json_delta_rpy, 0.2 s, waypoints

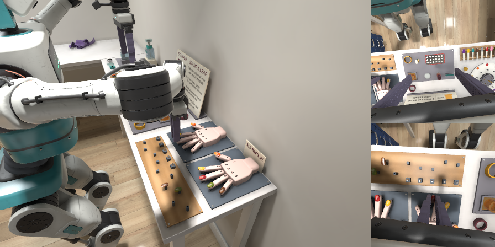R 453 -183 60, -1 0 -100, 15 99 0, 13. L 403 179 269, 0 0 -100, 0 100 0, 128. Base. Camera 214 -725 556, 37 72 -59, 89 -46 0

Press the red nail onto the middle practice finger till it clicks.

{"right": {"position": {"x": 12.1, "y": 12.9, "z": -11.1}, "rotation": {"roll": 0.0, "pitch": -0.1, "yaw": -0.3}, "grip": 0.00}, "left": {"position": {"x": -0.1, "y": -0.3, "z": 0.5}, "rotation": {"roll": -0.1, "pitch": 0.0, "yaw": 0.0}}}
